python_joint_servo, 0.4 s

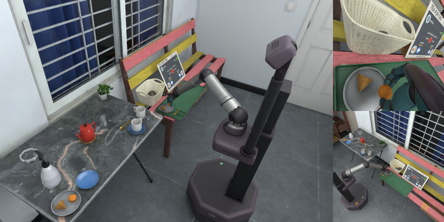R joints 31 72 9 64 -69 18 76, 667 -325 563, -1 0 -100, 71 -71 0, 30, tips 15 23 124, 24 68 126, 6 68 126, -10 41 57, -22 41 52. Torso joints 501. Base. Camera -6 1182 1771, 33 -71 -62, -88 -47 7
arm.servo_j([0.544, 1.265, 0.156, 1.117, -1.199, 0.318, 1.322])
arm.gripper.move(0.030)
arm.move_thumb(0.015, 0.023, 0.124)
arm.move_index(0.024, 0.068, 0.126)
arm.move_middle(0.006, 0.068, 0.126)
arm.move_ring(-0.010, 0.041, 0.057)
arm.move_little(-0.022, 0.041, 0.052)
torso.move(0.501)
base.move(0.000, 0.000, 0.000)

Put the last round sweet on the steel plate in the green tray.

arm.servo_j([0.544, 1.285, 0.153, 1.105, -1.205, 0.299, 1.326])
arm.gripper.move(0.015)
arm.move_thumb(0.015, 0.032, 0.122)
arm.move_index(0.023, 0.063, 0.124)
arm.move_middle(0.006, 0.064, 0.124)
arm.move_ring(-0.010, 0.041, 0.056)
arm.move_little(-0.022, 0.042, 0.051)
